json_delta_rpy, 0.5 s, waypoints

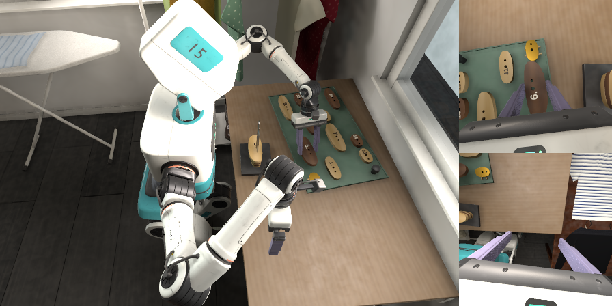R 321 -339 1092, 0 0 -100, 0 -100 0, 128. L 517 92 859, 8 -38 -92, -98 -22 0, 55. Base. Camera 227 -668 1866, -3 59 -80, 100 2 -2

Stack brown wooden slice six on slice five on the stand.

{"right": {"position": {"x": -0.3, "y": 0.0, "z": 0.1}}, "left": {"position": {"x": -114.7, "y": 16.4, "z": 162.0}, "rotation": {"roll": -0.3, "pitch": 0.0, "yaw": -6.6}, "grip": 0.33}}
